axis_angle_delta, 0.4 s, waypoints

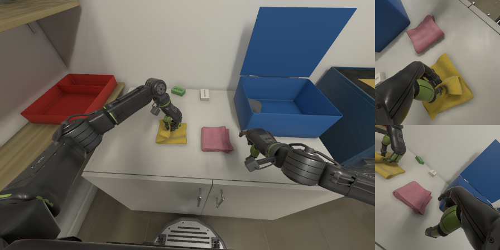R 401 -199 125, 28 8 -96, 94 16 28, 54, tips 15 -1 125, 15 94 125, 7 43 74, -10 41 66, -21 39 60. L 540 114 50, -4 33 -94, -3 94 34, 4, tips 15 -40 123, 21 -59 125, 4 -60 125, -12 -55 122, -28 -57 109. Base. Head 3 49. Camera 101 3 581, 66 3 -75, 5 -100 0

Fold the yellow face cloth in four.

right position: 0.0 0.0 0.0; gripper: 5.4; thumb: 0.0 0.0 0.0; index: 0.0 -0.1 0.0; ring: 0.0 0.0 0.0; little: 0.1 0.0 0.0
left position: -0.1 -0.4 -0.2; rotation: -0.91 0.40 -0.09 0.1; gripper: 0.0; thumb: 0.2 -1.1 -0.4; index: 0.0 0.7 -0.2; middle: 0.0 0.3 -0.1; ring: 0.0 0.0 -0.1; little: 0.0 0.1 0.0
base: 0.0 0.0 0.0
head: -0.1 0.0
